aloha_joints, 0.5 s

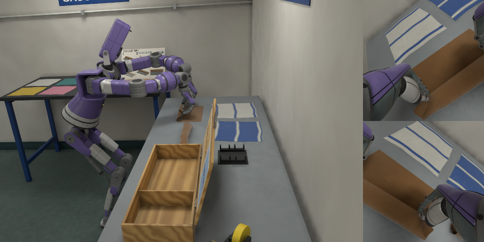R joints 121 26 -89 71 -97 84 -135, 599 -103 914, -45 0 -89, 89 1 -45, 0, tips 17 48 121, 25 56 126, 4 49 123, -12 49 121. L joints 130 25 -104 72 94 -76 47, 598 99 915, -45 0 -89, -89 0 45, 0, tips 14 -40 125, 21 -49 125, 4 -47 126, -12 -47 122. Torso joints 364. Base. Camera 844 -2065 1628, -13 92 -37, 99 11 -6
[2.274, 0.433, -1.823, 1.249, 1.643, -1.319, 0.812, 0.00, 0.014, -0.040, 0.125, 0.021, -0.049, 0.125, 0.004, -0.047, 0.126, -0.012, -0.047, 0.122, 2.118, 0.453, -1.549, 1.243, -1.696, 1.469, -2.356, 0.00, 0.017, 0.048, 0.121, 0.025, 0.056, 0.126, 0.004, 0.049, 0.123, -0.012, 0.049, 0.121, 0.364, 0.000, 0.000, 0.000]

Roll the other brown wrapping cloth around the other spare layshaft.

[2.207, 0.316, -1.800, 0.971, 1.730, -1.418, 0.641, 0.00, 0.019, -0.075, 0.108, 0.019, -0.030, 0.116, 0.005, -0.037, 0.120, -0.012, -0.047, 0.122, 2.092, 0.328, -1.549, 0.962, -1.623, 1.537, -2.517, 0.00, 0.018, 0.067, 0.111, 0.020, 0.038, 0.117, 0.004, 0.045, 0.120, -0.012, 0.049, 0.121, 0.364, 0.000, 0.000, 0.000]
